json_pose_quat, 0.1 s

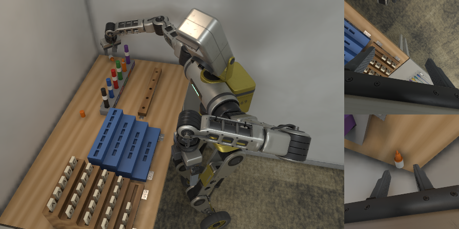R 357 -730 91, 8 -37 -93, 97 24 -1, 50. L 290 342 361, 0 0 -100, 0 100 0, 110. Base. Camera 498 795 1159, -22 -63 -74, -94 33 0
{"right": {"position": [0.357, -0.730, 0.091], "rotation": [0.148, 0.605, 0.773, -0.122], "gripper": 0.050}, "left": {"position": [0.290, 0.342, 0.361], "rotation": [0.001, 0.000, 1.000, 0.000], "gripper": 0.110}, "base": [0.000, 0.000, 0.000]}

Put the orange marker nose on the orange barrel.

{"right": {"position": [0.356, -0.760, 0.062], "rotation": [0.165, 0.620, 0.755, -0.136]}}
